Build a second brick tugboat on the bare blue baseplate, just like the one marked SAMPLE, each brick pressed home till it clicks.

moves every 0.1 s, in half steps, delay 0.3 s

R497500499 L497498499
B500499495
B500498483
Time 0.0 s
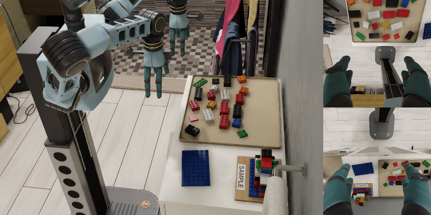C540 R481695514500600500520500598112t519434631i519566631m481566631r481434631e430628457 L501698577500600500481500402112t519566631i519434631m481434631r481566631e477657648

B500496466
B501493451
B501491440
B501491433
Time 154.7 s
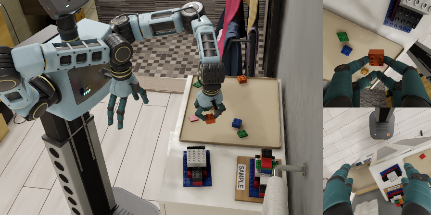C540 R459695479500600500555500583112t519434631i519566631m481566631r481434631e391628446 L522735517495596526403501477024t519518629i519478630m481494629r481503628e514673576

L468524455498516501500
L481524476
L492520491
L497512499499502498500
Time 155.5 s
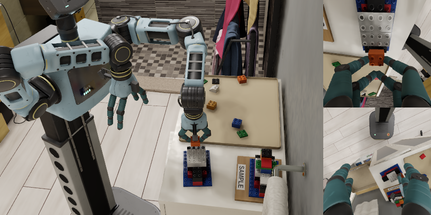C540 R458695479500600500555500583112t519434631i519566631m481566631r481434631e391628446 L509741496501597526400500503024t519518629i519478630m481494629r481503628e510676557

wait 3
L500500504
hold
L500500504
hold
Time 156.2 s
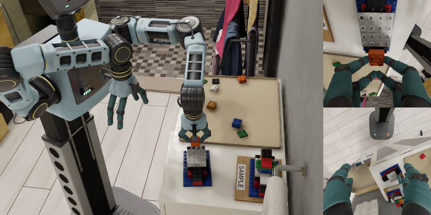C540 R459695479500600500555500583112t519434631i519566631m481566631r481434631e391628446 L509741496501597526400501503024t519518629i519478630m481494629r481503628e510676557

hold
L499504503499502498500
L502508504498502496500
L502516504
L499520503e498500496
L498522501499500498500e498502494
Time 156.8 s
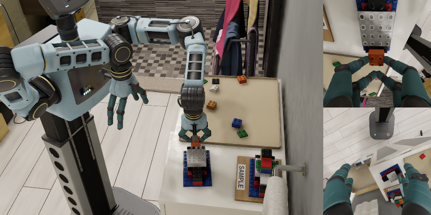C540 R459695479500600500555500583112t519434631i519566631m481566631r481434631e391628446 L509741496502597526400501503024t519518629i519478630m481494629r481503628e510676558

L497520499
L497516499
L497510499
Lt500472486i500546467
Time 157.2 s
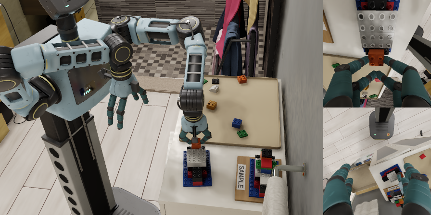C540 R459695479500600500555500583112t519434631i519566631m481566631r481434631e391628446 L509744496503597525400502504024t519518629i519478630m481494629r481503628e510676558

L498502501
hold
hold
hold
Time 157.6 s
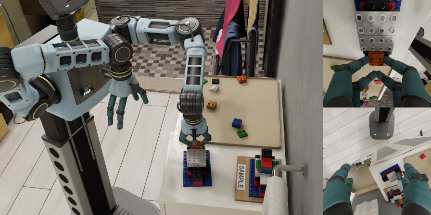C540 R458695479500600500555500583112t519434631i519566631m481566631r481434631e391628446 L509747496504597525400503504024t519519629i519478630m481494629r481503628e510677557

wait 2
L498500501500502500500
L498502501
L498504501
L498506501
L498510501
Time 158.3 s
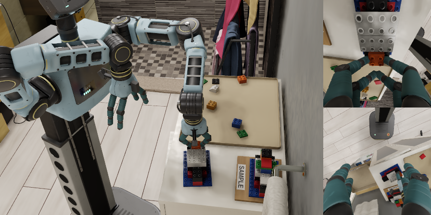C540 R459695479500600500555500583112t519434631i519566631m481566631r481434631e391628446 L509747496504597525400503504024t519519629i519478630m481494629r481503628e510677557

L499514503
L500520504
L500526504
L500526504
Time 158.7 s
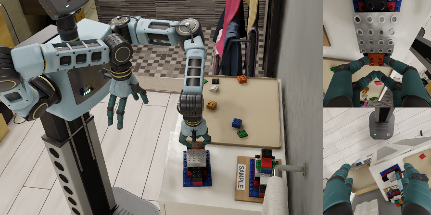C540 R458695479500600500555500583112t519434631i519566631m481566631r481434631e391628446 L509748496504597525400503505024t519519629i519478630m481494629r481503628e510678556

Lt500470484i500545470
hold
hold
hold
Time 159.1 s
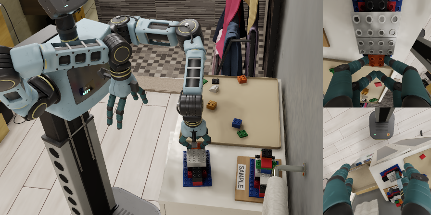C540 R458695479500600500555500583112t519434631i519566631m481566631r481434631e391628446 L509749496504597524400503504024t519518629i519478630m481494629r481503628e510679557

L501510502t500484494i500526489m500522487r500479486
L501502502t500500501i500499500m500501500r500501500
L501500502t500502500i500498500m500498500r500502500
L501500502t500504500i500497500m500496500r500504500
Lt500508500i500493500m500486500r500513500
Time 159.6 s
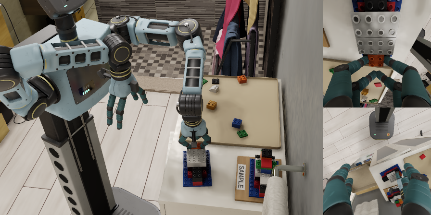C540 R458695479500600500555500583112t519434631i519566631m481566631r481434631e391628446 L509749496504597524400503505025t519518629i519477630m481494629r481504629e510679557

L497496503t500510501i500492500m500484501r500518501
L496488502t500510502i500497501m500486502r500516502
L497478503t500502501i500503501r500511501
L500466504500496500500t500497501i500504501m500495501r500506501
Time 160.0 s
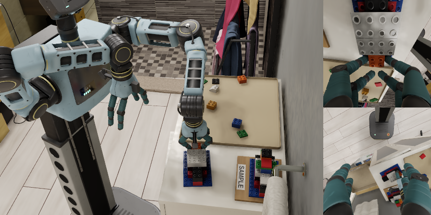C540 R459695479500600500555500583112t519434631i519566631m481566631r481434631e391628446 L510749496504597525400503505037t519525629i519472630m481485630r481513629e510679556

L502458514500490500500t500499500i500501500m500499500r500502500
L507458536501484502500t500498500i500501500m500498500r500502500
L513464562501478502500
L522472593501470502500
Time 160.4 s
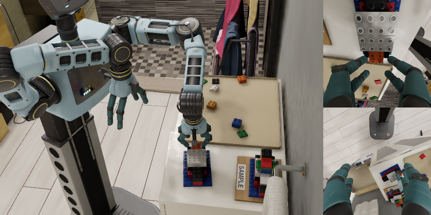C540 R458695479500600500555500583112t519434631i519566631m481566631r481434631e390628446 L509747496504597525400503504041t519530631i519472631m481475631r481525631e510677557

L528482616501464502500
L532490630501460502500
L533494638501458502500
L534498640503456501500
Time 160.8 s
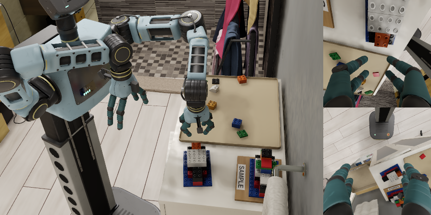C540 R458695479500600500555500583112t519434631i519566631m481566631r481434631e390628446 L512740506500597525400502491039t519528631i519473631m481473631r481527631e512674565

L532498641503456501500e489500633
L531500639503458501500
L531500639501458502500
L531502639501458502500
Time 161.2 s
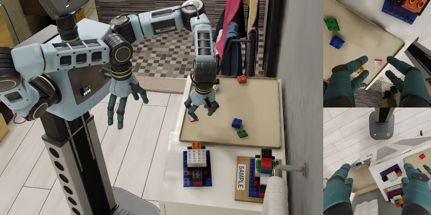C540 R459695479500600500555500583112t519434631i519566631m481566631r481434631e390628446 L517739527493597524405502468039t519528631i519473631m481473631r481527631e515674587

L532504641501458502500
L532508641503458501500
L533510638503458501500
L532516636503458501500
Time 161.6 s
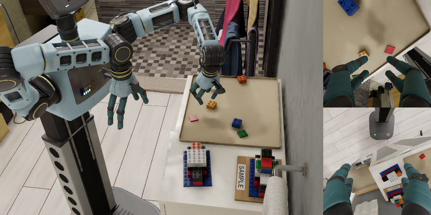C540 R459695479500600500555500583112t519434631i519566631m481566631r481434631e391628446 L522739549487597522415501447039t519528631i519473631m481473631r481527631e510676608

L530522631502458499500
L526532617502462499500
L522538602502466499500
L515544576502474499500
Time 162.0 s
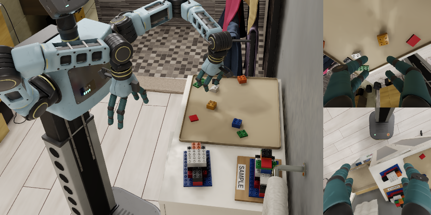C540 R459695480500600500555500583112t519434631i519566631m481566631r481434631e391628446 L527741569482597518428500431039t519528631i519473631m481473631r481527631e501680626

L509546553500480500500
L504540529
L501528513
L500516504502498499500
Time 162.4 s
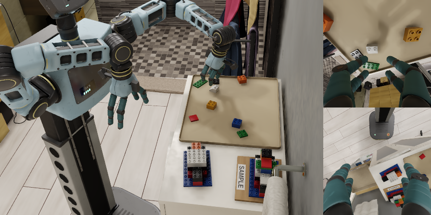C540 R459695480500600500555500583112t519434631i519566631m481566631r481434631e391628446 L531748587479597514444500417039t519528631i519473631m481473631r481527631e492684635

hold
hold
hold
hold
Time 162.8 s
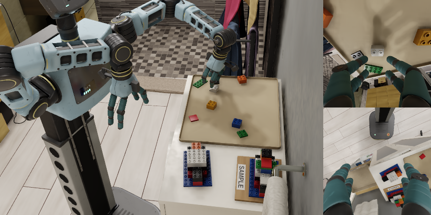C540 R459695479500600500555500583112t519434631i519566631m481566631r481434631e391628446 L532752589478597514447500415039t519528631i519473631m481473631r481527631e491685636

hold
hold
L494498496
hold
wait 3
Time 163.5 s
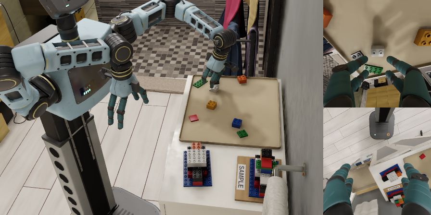C540 R459695479500600500555500583112t519434631i519566631m481566631r481434631e391628446 L532753589478597514447500415039t519528631i519473631m481473631r481527631e491685636

L497506499
L498516496
L498526496
L497530497
L497524499
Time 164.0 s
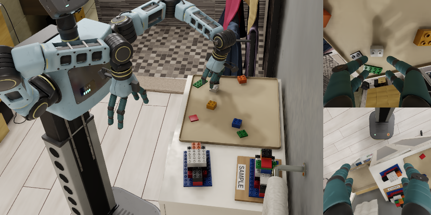C540 R459695479500600500555500583112t519434631i519566631m481566631r481434631e391628446 L531753589478597514447500415039t519528631i519473631m481473631r481527631e491685635

Lt500495500i500505500m500505500r500496500
L498506501
L497504499t500495500i500505500m500505500r500496500
Lt500495500i500505500m500505500r500496500
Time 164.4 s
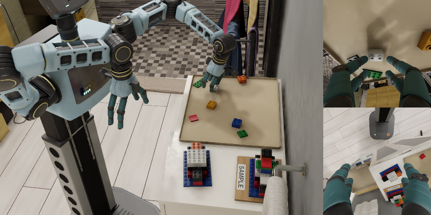C540 R459695479500600500555500583112t519434631i519566631m481566631r481434631e391628446 L531758589478596514447500415038t519528631i519473631m481473631r481527631e492685635

Lt500495500i500500501m500505500r500496500
Lt500501500i500499500m500505500r500496500
Lm500505500r500496501
Lm500505500r500496501
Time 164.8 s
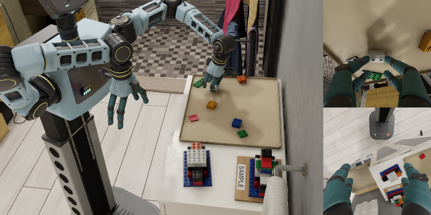C540 R459695480500600500555500583112t519434631i519566631m481566631r481434631e391628446 L531758589478597514447500415028t519522631i519477631m481479631r481522631e493685634

Li500501500m500505500r500496500
Lm500505500r500494500
Lm500504500r500494500
Lm500503500r500495500
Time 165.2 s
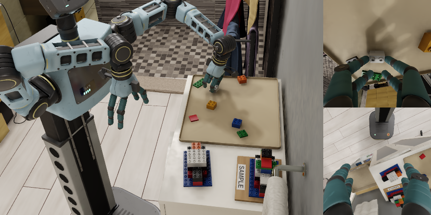C540 R459695480500600500555500583112t519434631i519566631m481566631r481434631e391628446 L532758589478597514447500415031t519523631i519476631m481485631r481518631e493685634

Lt500493498i500511497m500509496r500491496
Lt500480492i500530487m500526484r500474485
Lt500470485i500544473m500538470r500463471
Lt500468483i500546468m500536468r500463469
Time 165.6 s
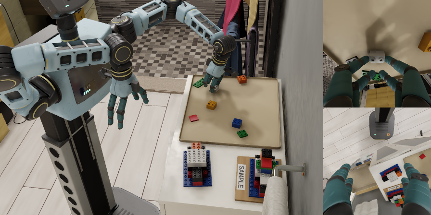C540 R459695479500600500555500583112t519434631i519566631m481566631r481434631e391628446 L531758588478597514447500415030t519523631i519476631m481490631r481511631e493685634

hold
L496492502m500535469
L496482502
L497464499500496500500
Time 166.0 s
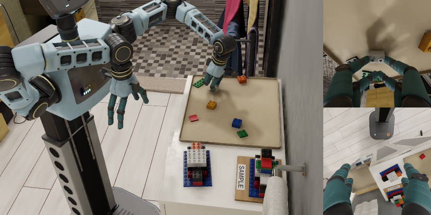C540 R459695479500600500555500583112t519434631i519566631m481566631r481434631e391628446 L532758588478597514447500415024t519519629i519479631m481496628r481506628e493685634

L496444495500488500500
L494430481500476500500
L490422461500466500500
L487428438500458500500
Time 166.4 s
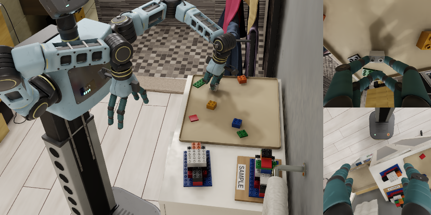C540 R459695479500600500555500583112t519434631i519566631m481566631r481434631e391628446 L532755589478597514448500415024t519519629i519479631m481496628r481506628e492685635

L483440418500452500500
L479454405500450500500e533480464
L476464397500450500500e535476459
L476470393498450501500
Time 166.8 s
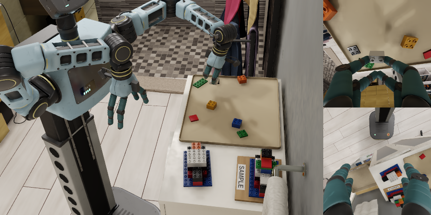C540 R459695480500600500555500583112t519434631i519566631m481566631r481434631e391628446 L530744582476597509465500406024t519519629i519479631m481496628r481506628e492684635

L475478391498450501500
L475482391498450501500
L475486391498450501500
L474490389498450501500
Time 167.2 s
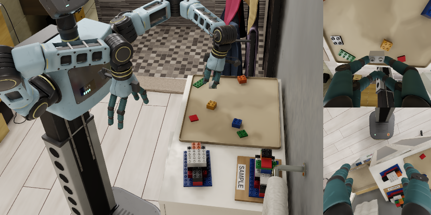C540 R459695479500600500555500583112t519434631i519566631m481566631r481434631e391628446 L527738566475597502492500400024t519519629i519479631m481496628r481506628e498681629

L474492389500450500500
L474494389500448500500e532482438
L474496389498448501500e529478435
L474496389497448499500
